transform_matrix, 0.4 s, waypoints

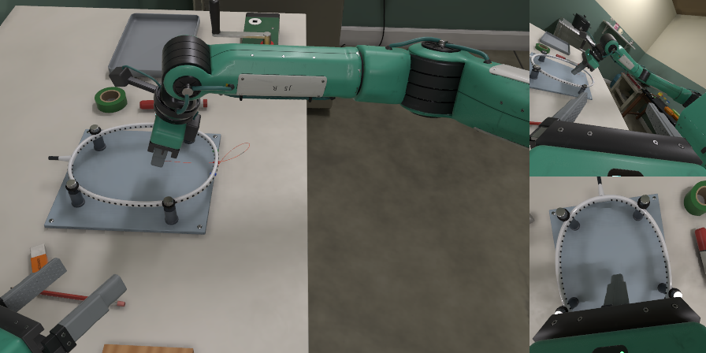R 788 -26 828, 31 16 -94, 62 -78 7, 0. L 586 242 965, 11 -99 -7, -89 -13 44, 110. Camera 219 363 1467, 45 -53 -72, -76 -65 0
right matrix: 0.723 0.620 0.306 0.788 0.603 -0.782 0.158 -0.026 0.337 0.071 -0.939 0.828; gripper: 0.000
left matrix: 0.441 -0.891 0.107 0.586 -0.015 -0.126 -0.992 0.242 0.897 0.436 -0.069 0.965; gripper: 0.110

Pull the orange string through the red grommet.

right matrix: 0.713 0.603 0.358 0.840 0.601 -0.788 0.132 0.017 0.361 0.121 -0.925 0.826
left matrix: 0.440 -0.891 0.107 0.586 -0.016 -0.126 -0.992 0.242 0.898 0.435 -0.070 0.965
